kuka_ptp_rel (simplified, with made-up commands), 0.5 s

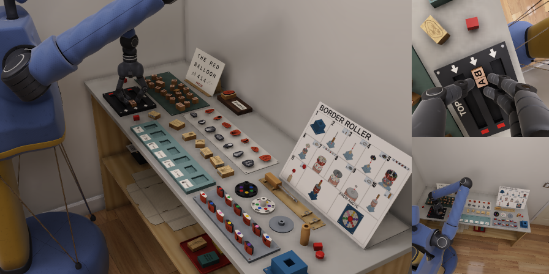R joints 121 6 -113 129 -58 16 44, 475 85 35, -4 -4 -100, -97 26 3, 22, tips 0 -24 176, 15 24 179, -15 17 176. Torso joints 535. Base. Camera 147 -1937 1065, 27 81 -52, 95 -32 0

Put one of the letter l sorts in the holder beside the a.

PTP_REL {A1 2.34, A2 1.24, A3 0.81, A4 -0.64, A5 -0.31, A6 2.90, A7 -1.28}
GRIP(27.1)
SET_thumb({thumb_x 0.0, thumb_y -1.8, thumb_z 0.0})
SET_index({index_x 0.0, index_y 0.9, index_z -0.6})
SET_middle({middle_x 0.0, middle_y 6.4, middle_z 1.1})
